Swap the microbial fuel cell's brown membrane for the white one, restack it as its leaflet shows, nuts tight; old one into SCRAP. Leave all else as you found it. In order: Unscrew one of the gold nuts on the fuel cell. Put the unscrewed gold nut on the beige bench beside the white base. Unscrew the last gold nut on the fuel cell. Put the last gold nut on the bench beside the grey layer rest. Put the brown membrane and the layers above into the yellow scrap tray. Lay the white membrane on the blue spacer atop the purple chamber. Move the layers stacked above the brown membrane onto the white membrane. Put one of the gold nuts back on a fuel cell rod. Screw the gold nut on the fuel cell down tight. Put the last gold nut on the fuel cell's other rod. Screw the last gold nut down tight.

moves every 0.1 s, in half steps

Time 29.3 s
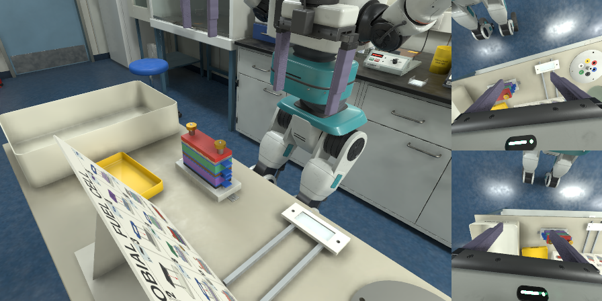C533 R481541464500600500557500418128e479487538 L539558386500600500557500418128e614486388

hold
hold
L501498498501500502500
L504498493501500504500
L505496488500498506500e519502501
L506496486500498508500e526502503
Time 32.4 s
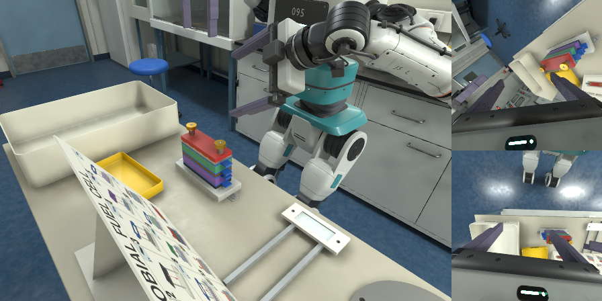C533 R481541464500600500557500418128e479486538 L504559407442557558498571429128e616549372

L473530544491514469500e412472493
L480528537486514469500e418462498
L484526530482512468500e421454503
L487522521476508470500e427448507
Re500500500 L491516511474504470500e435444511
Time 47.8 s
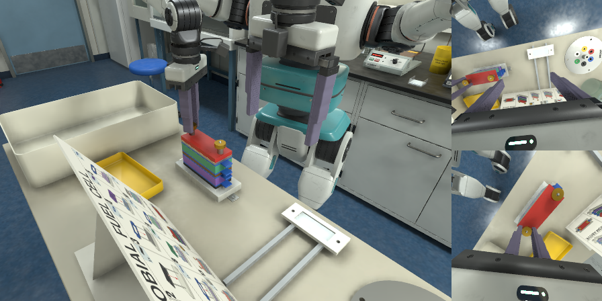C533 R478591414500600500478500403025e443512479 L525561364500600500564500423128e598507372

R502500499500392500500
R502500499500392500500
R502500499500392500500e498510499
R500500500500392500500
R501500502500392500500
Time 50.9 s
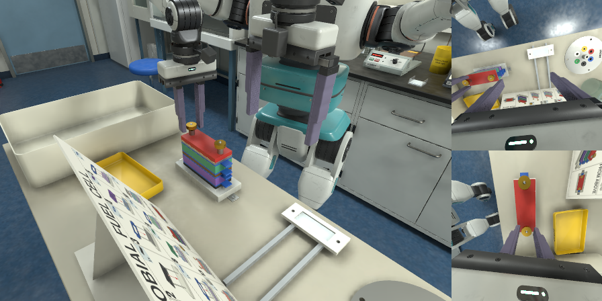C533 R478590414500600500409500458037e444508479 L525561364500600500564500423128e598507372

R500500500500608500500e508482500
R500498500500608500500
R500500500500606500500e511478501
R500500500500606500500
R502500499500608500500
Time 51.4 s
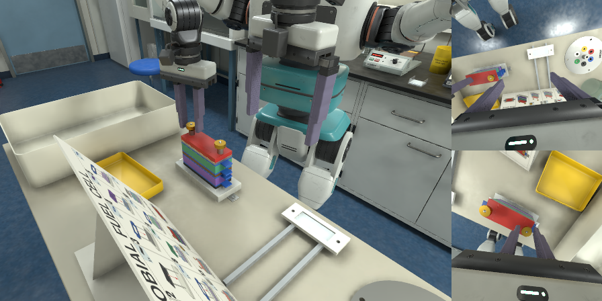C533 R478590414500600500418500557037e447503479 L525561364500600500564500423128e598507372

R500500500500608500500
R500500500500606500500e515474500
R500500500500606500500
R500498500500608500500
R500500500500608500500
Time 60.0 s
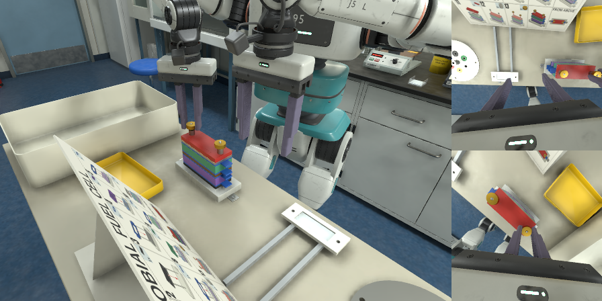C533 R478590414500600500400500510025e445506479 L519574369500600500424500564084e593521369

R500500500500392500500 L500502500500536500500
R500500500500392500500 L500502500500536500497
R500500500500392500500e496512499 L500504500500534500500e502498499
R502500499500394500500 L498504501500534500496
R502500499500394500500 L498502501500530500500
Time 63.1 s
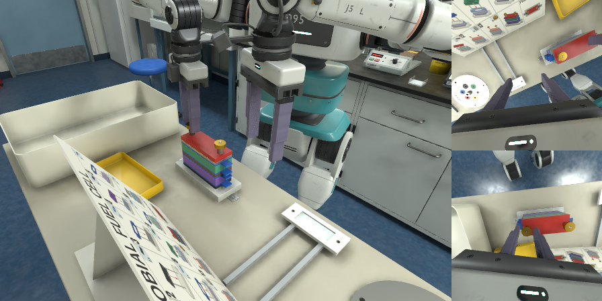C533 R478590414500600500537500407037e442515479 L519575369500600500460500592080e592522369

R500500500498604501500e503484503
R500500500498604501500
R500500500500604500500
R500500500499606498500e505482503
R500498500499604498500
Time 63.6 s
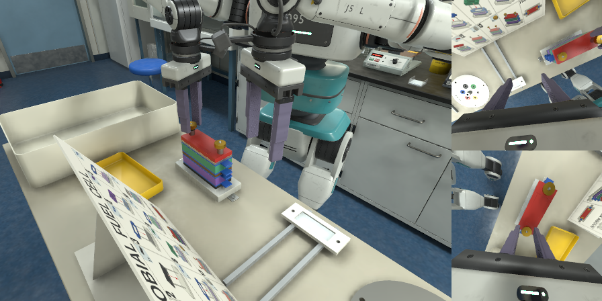C533 R478590414500600500440500420037e443510479 L519575369500600500460500592080e592522369

R500500500500604500500
R500500500500604500500
R500500500500604500500
R500500500500604500500e510480499
R500500500500604500500
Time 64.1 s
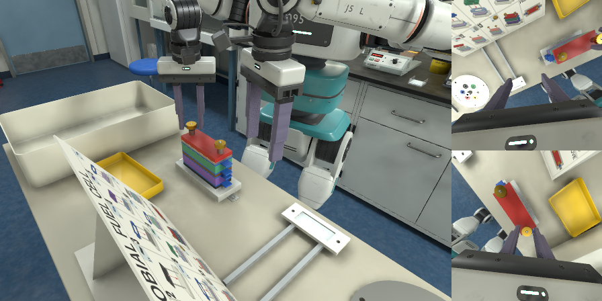C533 R478590414500600500400500507037e445506479 L519575369500600500460500592080e592522369

R500500500500604500500
R500500500500604500500
R500500500500604500500e512476498
R500500500500604500500
R500498500500604500500
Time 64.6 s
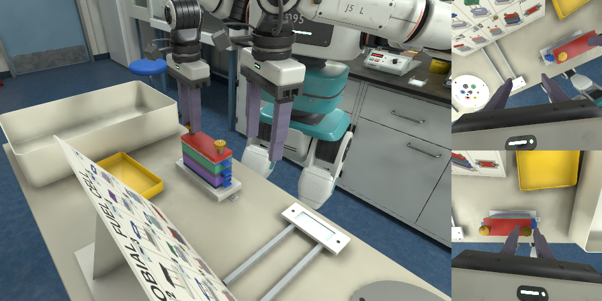C533 R478590414500600500453500588037e448501479 L519575369500600500460500592080e592522369

R500500500500604500500
R500500500500604500500
R501500502500604500500e520472496
R500500500500596500476
R500500500500558500500
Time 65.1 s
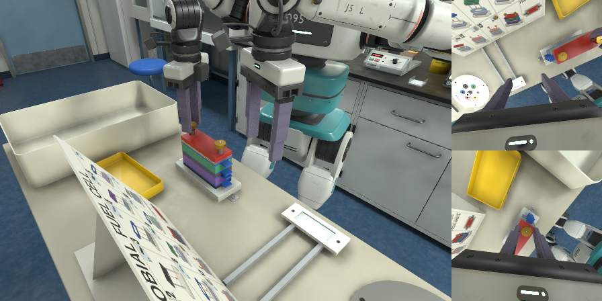C533 R478590414500600500547500588037e452494479 L519575369500600500460500592080e592522369

R500500500500510500500
R500500500500456500500
R500500500500414500500
R500500500500398500500
R500500500500396500500
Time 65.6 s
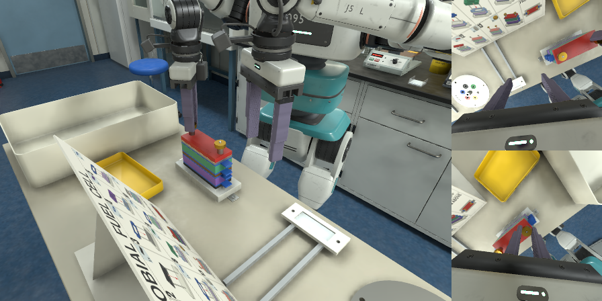C533 R478590414500600499503501600026e450498479 L519575369500600500460500592080e592522369

R500500500500396500500
R500500500500396500500e491518498
R500500500500396500500
R500500500500396500500
R500500500500396500500
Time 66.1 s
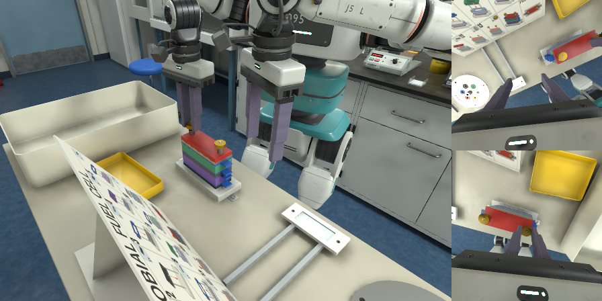C533 R478590414500600500417500556026e446504479 L519575369500600500460500592080e593522369

R500500500500396500500
R500500500500396500500e496512499
R500500500500396500500
R500500500500396500500
R500500500500396500500
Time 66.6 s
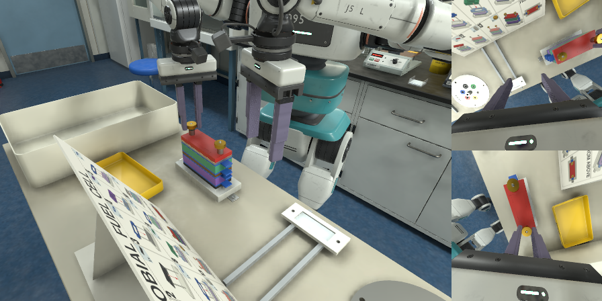C533 R478590414500600500408500460026e444509479 L519575369500600500460500592080e592522369

R500500500498394501500e496512499
R500500500500394500500
R500500500500396500500
R500500500498396501500
R500500500500396500500e496510501
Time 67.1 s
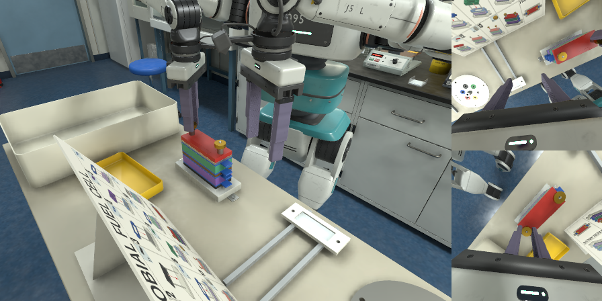C533 R478590414500600500485500401026e442513479 L519575369500600500460500592080e592522369

R500500500500396500500
R500500500498396501500
R500500500500396500500
R500500500500396500500e498506501
R500500500500396500500
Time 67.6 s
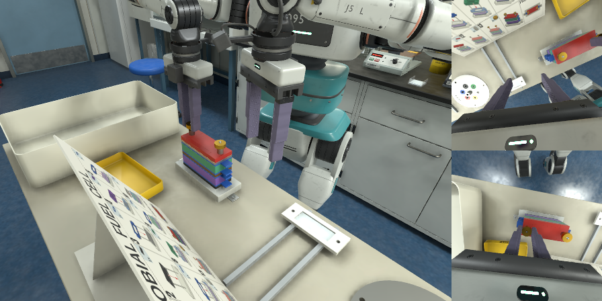C533 R478590414500600500569500427026e442516479 L519575369500600500460500592080e592522369

R500500500500396500500
R500500500500396500500
R500502500500396500500e499506498
R500500500500402500500
R500496500500440500500
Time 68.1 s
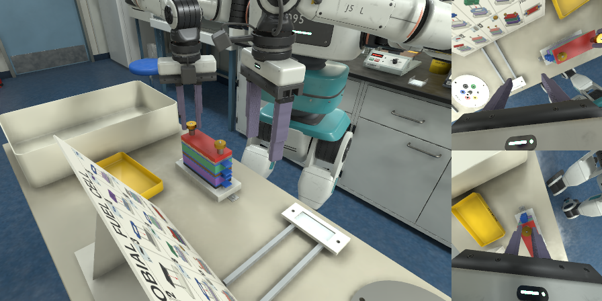C533 R478590414500600500596500527026e441519479 L519575369500600500460500592080e592522369

R500492500500480500500
R500492500
hold
hold
hold
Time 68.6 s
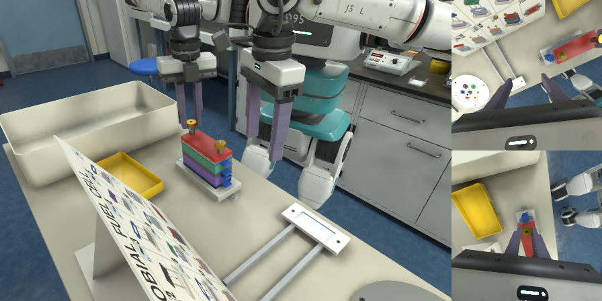C533 R478588414500600500593500536026e441519479 L519575369500600500460500592080e592522369

R500482500 L491500511500504500500
R499462502 L480502523500508500500
R489452514 L467504537500512500500
R477454526500502500500 L458506546500514500500
R458474546500510500500 L447506558500514500500e449494519
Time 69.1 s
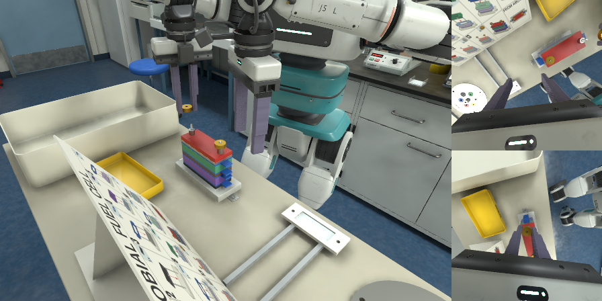C533 R475578418500600499594500534026e440515483 L511576378500600500469500595080e585522371

R444498563501520502500 L441508566501516502500
R439518569500528500500 L446506562500516500500
R442532564502534499500e480518579 L454506549500514500500
R455556551502538499500e487522560 L467504535501512502500
R469576535502538501500e489530541 L480504523501510502500
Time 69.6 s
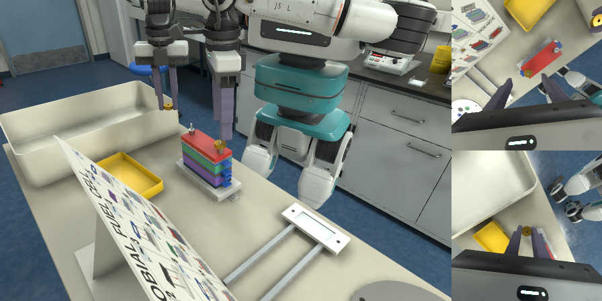C533 R460588434500600500600500504026e434520504 L498578392500600500482500598080e571522377

R482590522501538502500e492534523 L491502511
R491594511500538500500e495532510
R497594503500536500500
R498590501500536500500
R500576500498530501500
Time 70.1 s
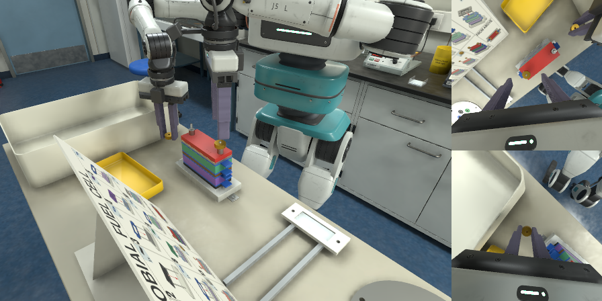C533 R458614437500600501595500469026e433530505 L497578393500600500483500599080e570522378

R500560500498522501500
R500542500498514501500
R500528500
R500512500
R500502500500498500522
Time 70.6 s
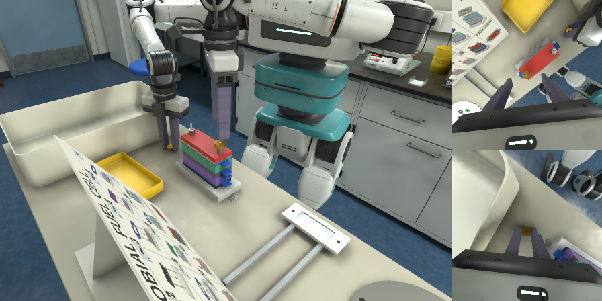C533 R458623437500600500592500461026e433534504 L497578393500600500483500599080e570522378

R499500498
R499500498500498500500
hold
hold
hold
R500494500500508500500 L500516500500506500476
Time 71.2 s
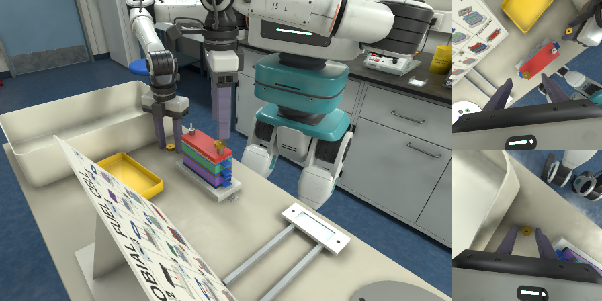C533 R458623436500600500593500462048e433534504 L497578393500600500483500599080e570522378

R500488500500520500500 L499532498500510500460
R500486500500528500503 L499542498500514500500
R499486502500534500500 L498544501500516500460
R499484502500536500500 L500540500500514500500
R500480500499536498506 L500530500500512500476
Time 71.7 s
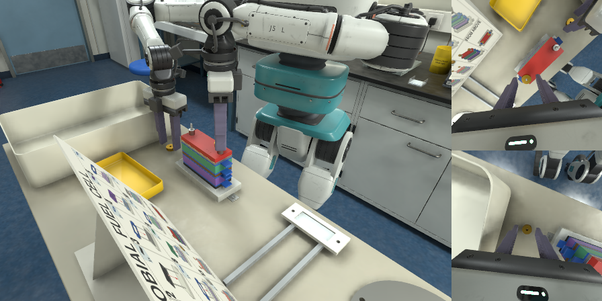C533 R458619437499600500579500438049e432533505 L497589392500600500496500600040e570528377

R502474499499536498500e502484499 L500516500
R501472502500536500500 L500504500500502500473e500496500
R501470502500536500500
R498470501502536499504 L500498500500490500500
R498466501502536499500 L500498500500452500500
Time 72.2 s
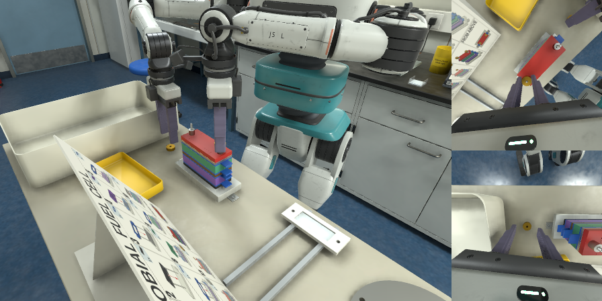C533 R458611437500600500552500415058e433529506 L497591392500600500496500600025e571528377

R500462500500536500503 L500498500500412500500
R501460502500536500500 L500498500500396500500e502494499
R498460501500536500503 L500498500500394500500
R498460501500536500500 L500498500500394500500
R501460502500536500503 L500498500498394501500e501488502
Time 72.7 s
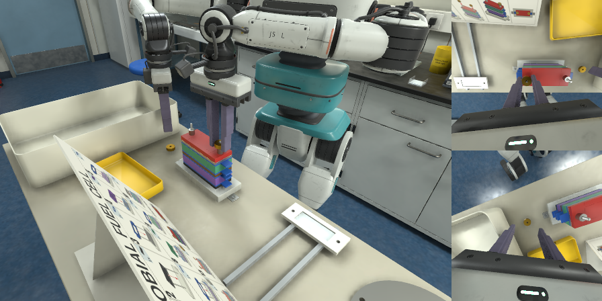C533 R457600437500600500519500402064e433525508 L497591392500600500417500556025e571528377

R500460500500536500500 L500498500498394501500
R498460501500536500500 L500498500500394500500
R500460500502536499500 L500498500500394500500
R501462502502536499504 L500498500500394500500e500492500
R501466502500536500500 L500498500500394500500
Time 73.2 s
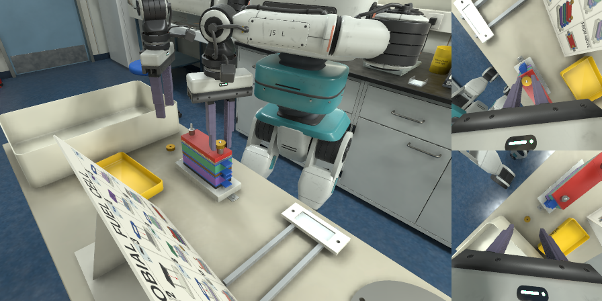C533 R457589437500600500484500401071e433522508 L497591392500600500409500458025e571526377

R498470501500536500500 L500498500500394500500e501488502
R498474501500536500500 L500498500500394500500
R500472500500536500504 L500498500500394500500
R500476500500536500500 L500498500500394500500
R500480500500536500500e502484501 L500498500500394500500e501488502
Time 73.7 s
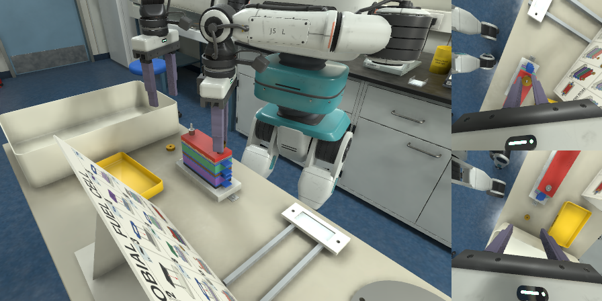C533 R457581437500600500450500413075e434519509 L497591392500600500489500401025e571525377

R500484500500536500500 L500498500500394500500
R500488500500534500500 L500498500500394500500
R498490501500528500500 L500498500500394500500e501490502
R501488502500522500500 L500498500500394500500
R501492502500512500500 L500498500500392500500
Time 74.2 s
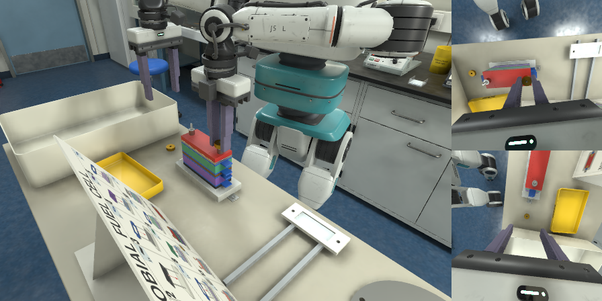C533 R457577438500600500427500432075e435517509 L497591392500600500579500439025e571522377

R500498500500504500500 L500498500500392500500e501488502
L500498500500394500500
L500498500500394500500
L500498500500394500500e501484504
L500498500500394500500
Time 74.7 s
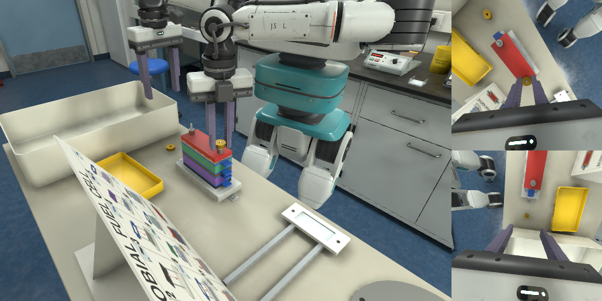C533 R457577438500600500426500433075e435516509 L497591392500600500593500536025e571519378

L500498500500394500500
L500498500500402500500
L500498500500440500500
L500498500500480500500
hold
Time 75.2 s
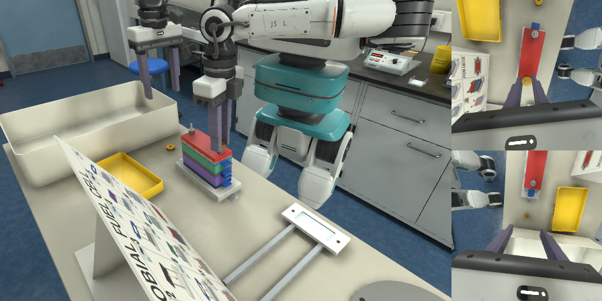C533 R457577438500600500426500433075e435516509 L497591392500600500550500587025e571518379

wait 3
L500496500
hold
hold
L501496502500502500512
L501496502500510500500
L501496502500546500500e500498500
L500496500500586500500
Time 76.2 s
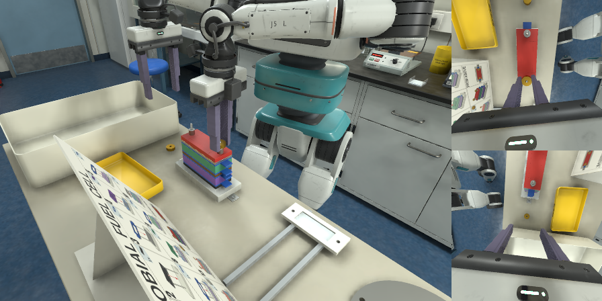C533 R457577438500600500426500433075e435516509 L497590392500600500570500571035e571518378

L500496500500604500500
L502502499500606500500e499510498
L500502500500608500500
L500500500500608500500
L500500500500606500500e498508499
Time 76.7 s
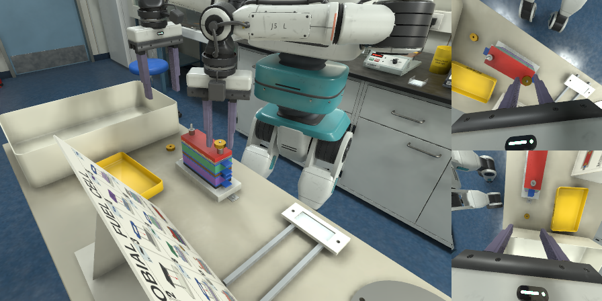C533 R457577438500600500426500433075e435517509 L497590392500600500597501476037e571521378

L500500500500606500500
L500500500498606501500
L500500500498606501500e498508499
L500500500499608498500
L501502502499608498500e498506501
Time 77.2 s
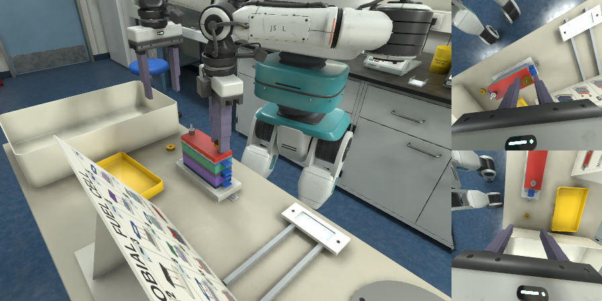C533 R457577438500600500426500433075e435516509 L497590392500600500529500404037e571523377

L500502500500606500500
L500498500500606500500
L500498500500606500500e500502500
L500500500500606500500
L500500500500606500500
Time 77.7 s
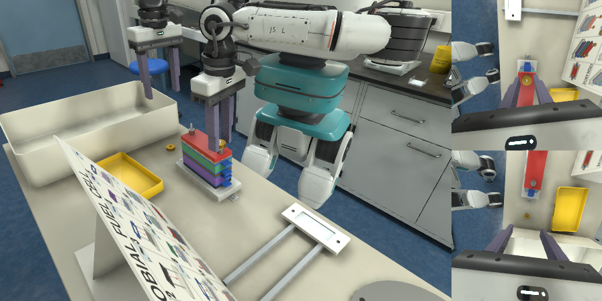C533 R457577438500600500426500433075e435516509 L497590392500600500433500425037e571525377

L500502500500608500500e500502500
L500500500500608500500
L500498500500606500500
L500500500500606500500
L500500500500606500500e502502499
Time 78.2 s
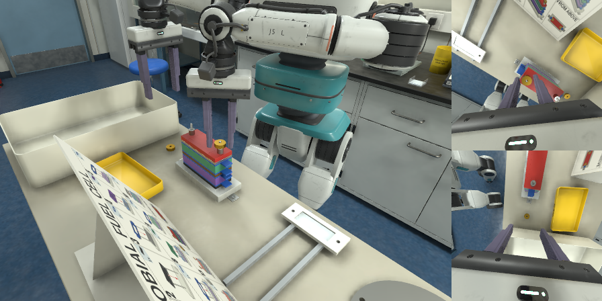C533 R457577438500600500426500433075e435516509 L497590392500600500400500509037e570527377

L500500500501606502500
L500500500501606502500
L500502500500608500500
L500500500498608501500e498500501
L500500500500606500500
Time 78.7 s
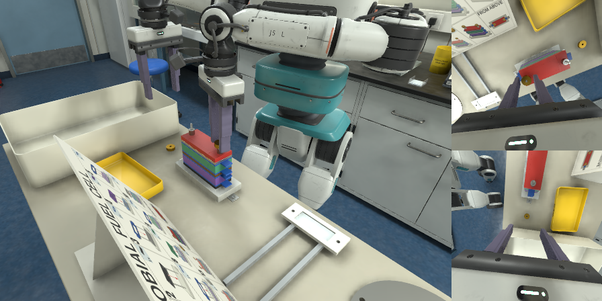C533 R457577438500600500426500433075e435516509 L497590393500600500466500594037e571528377

L500500500500598500476
L500500500500560500500
L500500500500510500500
L500500500500454500500e500494500
L501500502500412500500
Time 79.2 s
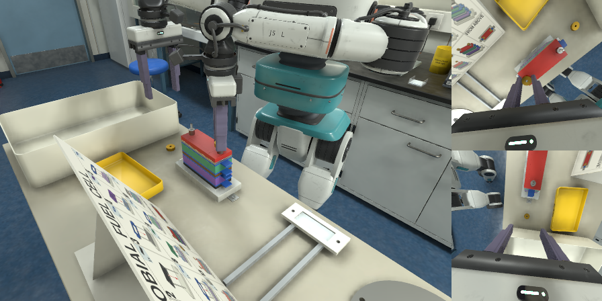C533 R457577438500600500426500433075e435516509 L497590392500600500477500597026e571528377

L500500500500396500500e500494500
L500500500500392500500
L500500500500392500500e501490502
L500500500500392500500
L500500500500392500500
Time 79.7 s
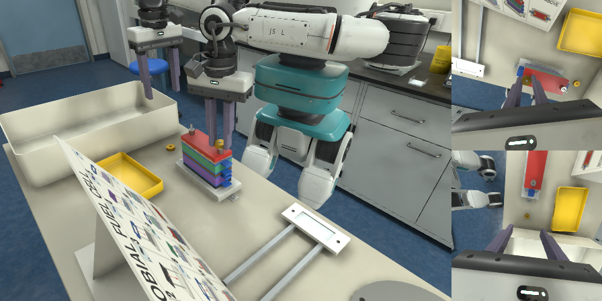C533 R457577438500600500426500433075e435517509 L497590392500600500405500530026e571527377

L500500500500392500500
L500500500500392500500e502494499
L500500500500392500500
L500500500500394500500
L500500500500394500500e502488501
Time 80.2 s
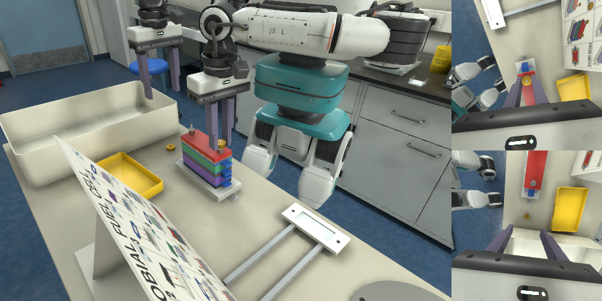C533 R457577438500600500426500433075e435516509 L497590392500600500426500433026e571526377

L500500500500392500500
L500500500500392500500
L500500500500392500500
L501500502500392500500e500492500
L501500502500392500500
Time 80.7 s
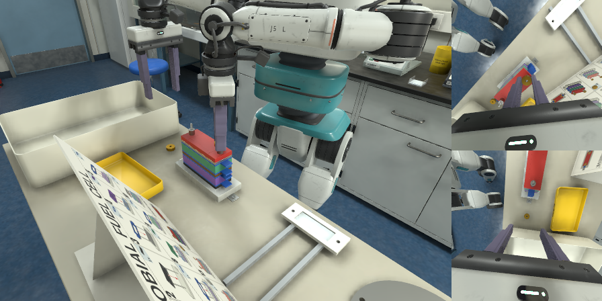C533 R457577438500600500426500433075e435516509 L497590392500600500510500401026e571524377

L501500502500392500500
L501500502500394500500e499490502
L501500502500394500500
L501500502500392500500
L501500502500392500500e499484504
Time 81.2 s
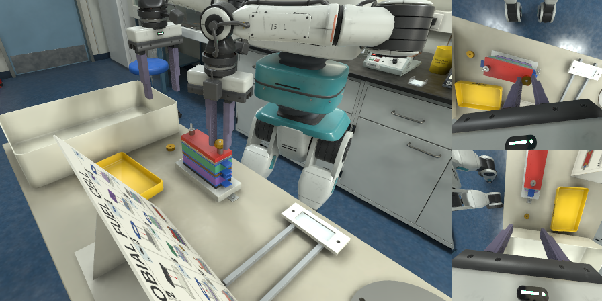C533 R457577438500600500426500433075e435516509 L497590392500600500595500468026e571522377

L501500502500392500500
L501500502500392500500
L501500502500394500500
L501500502500394500500e499488502
L501500502500392500500
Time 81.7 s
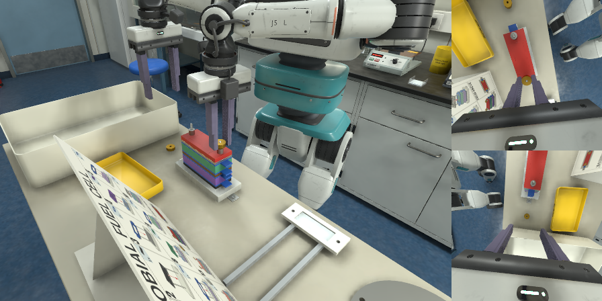C533 R457577438500600500426500433075e435516509 L497590392500600500576500565026e571518378

L501500502500400500500
L501500502500438500500
hold
hold
L501500502500500500500
hold
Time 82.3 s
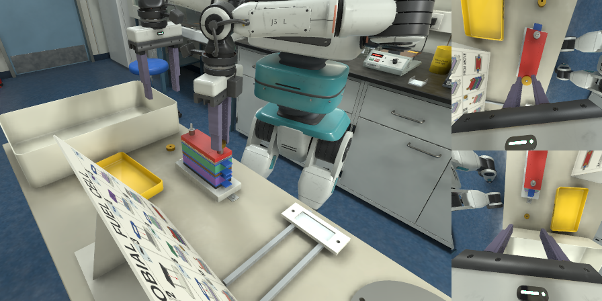C533 R457577438500600500426500433075e435516509 L497590392500600500546500589026e571517379

L501500502500500500511
L501500502500502500500e501494502
L501500502500512500500e501494502
L500498500500550500500
L499498498500588500500
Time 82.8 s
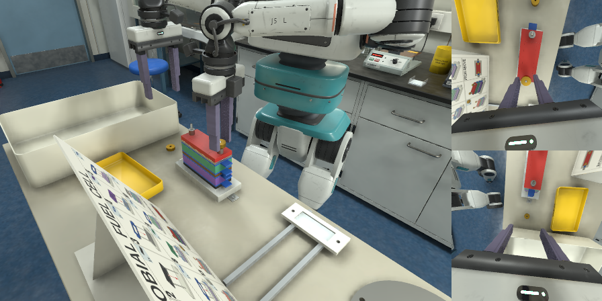C533 R457577438500600500426500433075e435516509 L497590393500600500560500580037e571517379

L499500498500604500500
L499502498500608500500e499508498
L500502500500608500500
L500500500500606500500
L500500500500608500500
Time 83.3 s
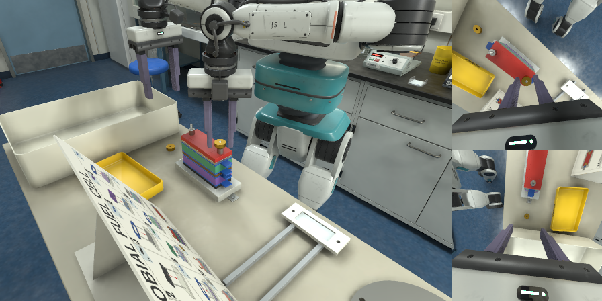C533 R457577438500600500426500433075e435516509 L497590393500600500599500490037e571521378

L500500500500608500500e498508499
L500500500500608500500
L500500500500608500500
L500502500499606498500e499502502
L500500500498606501500
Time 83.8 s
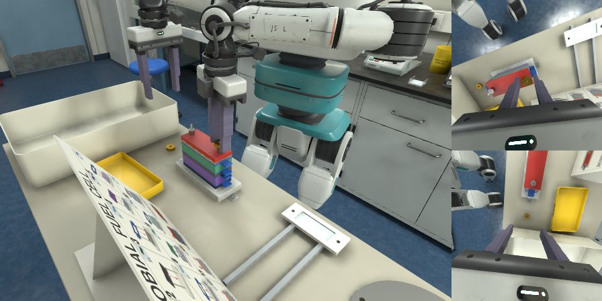C533 R457577438500600500426500433075e435517509 L497590392500600500542500409037e571523377

L498498501498608501500
L500500500500608500500
L500502500500608500500e498506499
L500500500500608500500
L500500500500608500500
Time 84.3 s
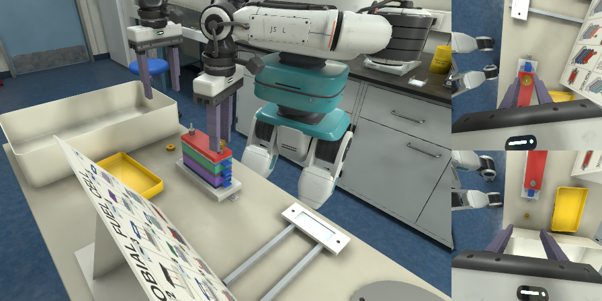C533 R457577438500600500426500433075e435516509 L497590393500600500442500418037e571525377

L500502500500606500500e498504501
L500500500498606501500
L500500500498608501500
L500500500500608500500
L500500500500608500500e500500500
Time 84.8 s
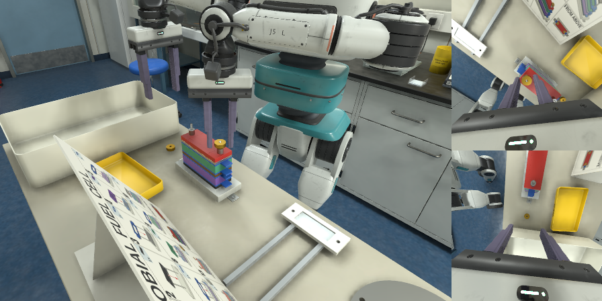C533 R457577438500600500426500433075e435516509 L497590393500600500400500508037e571527377

L499500498500608500500
L500500500500608500500
L500502500500606500500
L500500500500606500500e500500500
L500500500500608500500
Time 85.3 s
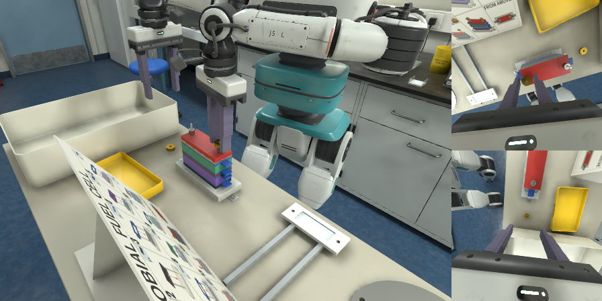C533 R457577438500600500426500433075e435516509 L497590392500600500456500590037e570528377

L500500500500600500476
L500500500500560500500
L500500500500510500500
L500500500500456500500e502494499
L501500502500412500500
